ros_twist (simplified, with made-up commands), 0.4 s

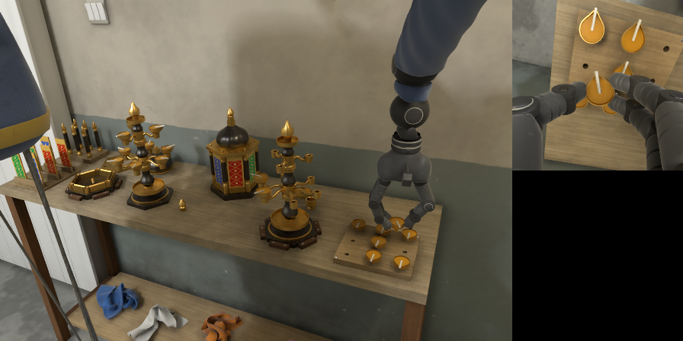R 744 -471 97, 0 0 -100, -43 90 0, 24, tips 0 -24 176, 15 23 177, -15 24 178. Camera -69 -799 643, 65 62 -44, 67 -74 -6

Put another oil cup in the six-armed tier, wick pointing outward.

twist: {linear: {x: 0.006, y: 0.086, z: 0.051}, angular: {x: 0.00, y: 0.01, z: 1.23}}
gripper: {position: 0.009}
thumb: {thumb_x: 0.000, thumb_y: 0.000, thumb_z: 0.000}
index: {index_x: 0.000, index_y: 0.000, index_z: 0.000}
middle: {middle_x: 0.000, middle_y: 0.000, middle_z: 0.000}
